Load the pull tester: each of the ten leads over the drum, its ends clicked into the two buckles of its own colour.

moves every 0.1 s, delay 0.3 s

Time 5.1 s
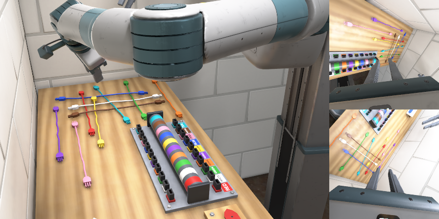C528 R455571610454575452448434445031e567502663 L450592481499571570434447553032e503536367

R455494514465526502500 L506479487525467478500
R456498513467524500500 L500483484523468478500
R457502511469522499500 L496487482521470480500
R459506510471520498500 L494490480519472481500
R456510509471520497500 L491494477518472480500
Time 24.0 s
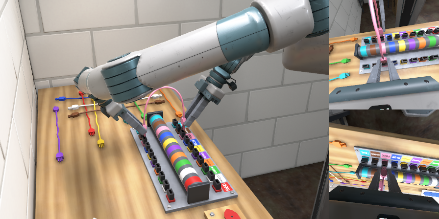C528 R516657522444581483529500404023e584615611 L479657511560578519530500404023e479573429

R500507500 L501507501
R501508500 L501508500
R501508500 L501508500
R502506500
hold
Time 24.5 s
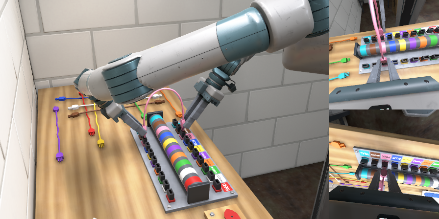C528 R515659522444581483529500404023e584615611 L479659511560578519530500404023e479574430

hold
hold
R501505500e497498501 L502505500
R501509500 L502509500
R501513500 L502513500500500501500
R501513500 L502513501
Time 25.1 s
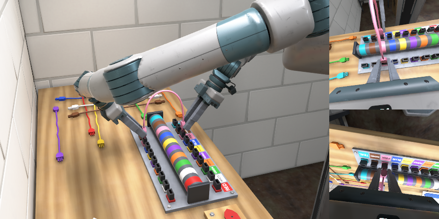C528 R516661522443580483529500404023e586616611 L479660511560578518529500404023e480575431

R501511500 L502511501
hold
R501506500 L502504501
R501501500 L502499500
R501498500 L502498500
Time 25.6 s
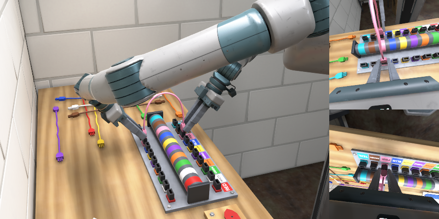C528 R516663522442580483529500404023e586616611 L479663511560578518529500404023e480577432

hold
hold
hold
hold
R502498500500500500512 L502498501500500500510
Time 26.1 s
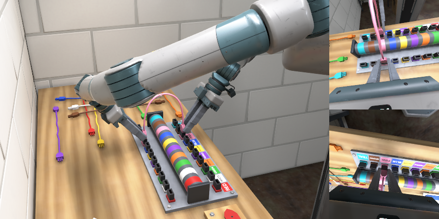C528 R515664522444581483529500404023e586617611 L479663511560578518529500404023e480577431

L502498501500500500509
hold
hold
R502498501 L499498499
R509492503 L493492497
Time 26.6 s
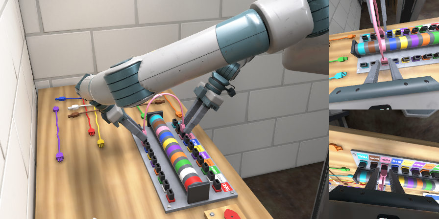C528 R516663522444581483529500404035e586616611 L479663511560578518529500404032e480577431

R517485506 L483484495
R526476515501497497500 L469475492500499501500e493483507
R529472526503494493500 L459470491499498502500
R514481541506487486500e486452542 L460477494499496504500
R494495551509481479500e471437543 L467490499498494506500
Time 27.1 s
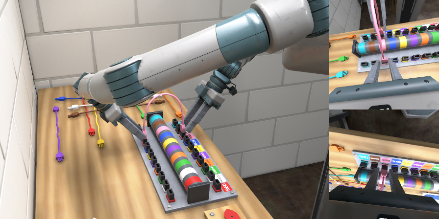C528 R518661522444581483529500404035e587616612 L477661510560578518529500404032e480576431

R474505561513477474500 L475501504497492508500
R462509566515474471500 L478506507496490509500
R457506569518473470500 L482503508496489510500
R456500569521472471500 L486496508495488511500
R457491568524471473500 L489485507495487512500
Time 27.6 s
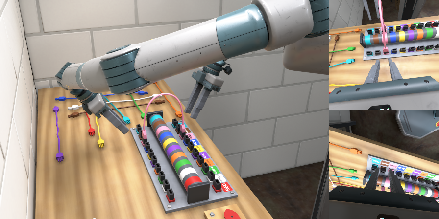C528 R520657538464592483546502411035e581599626 L463654509554582520535500406032e478570433

R457483567526471475500 L493475507494486512500
R457478566528471477500 L497468507493485513500
R456476566531471480500 L501465508491484513500e493463494
R457479566533471483500 L505469508490483514500
R457483565534471486500 L509477508489482514500
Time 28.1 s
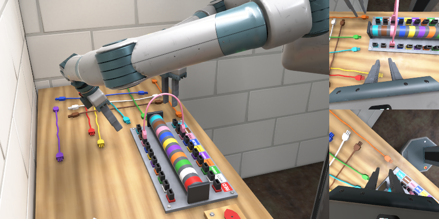C528 R502657566504600506577501437035e557576623 L456652512538590522550500414032e476564429

R459491562534472489500 L514488507488481514500
R462497556533474492500 L516497507487481513500
R468502546528478495500 L516503506488484511500
R475503536522482498500e487505474 L514505505490487508500
R483504524515487499500 L510504503493491505500
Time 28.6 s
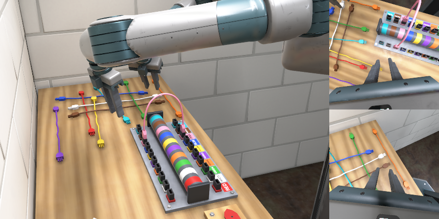C528 R484650592516584551596499472035e538564606 L458642515515598514569500428032e474550428

R490503514510491500500 L507502502496495503500
hold
L503500500499499501500
L502499500
hold
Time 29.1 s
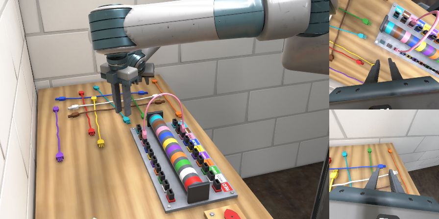C528 R473652606505565576600499495035e533565596 L462643517503600503581500441032e473547435

hold
hold
hold
B501499501
B506496506
R501499501 B513492513
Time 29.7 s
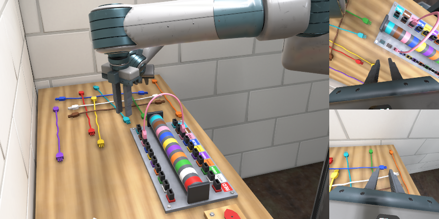C528 R473652606503564577600500497035e532566595 L463644517502600502582500442032e473547436

B522487522
B530483529
B536479536
B541477542
R502499500 B545475546
